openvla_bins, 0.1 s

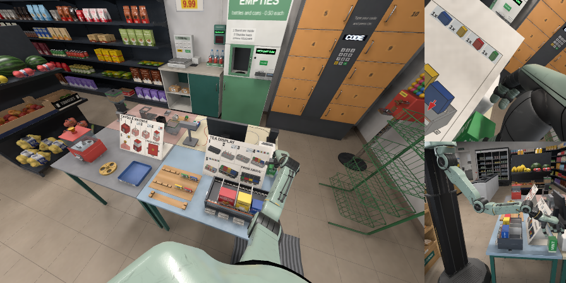R 424 145 965, 8 56 83, 33 -80 51, 64, tips 19 14 149, 31 97 150, 8 97 150, -13 49 80. Base. Head 51 43. Camera 896, 0 -73 -68

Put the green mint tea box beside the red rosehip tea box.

128 128 128 128 128 128 142 128 128 128 128 128 128 128 128 128 128 128 128 128 128 128 128 128
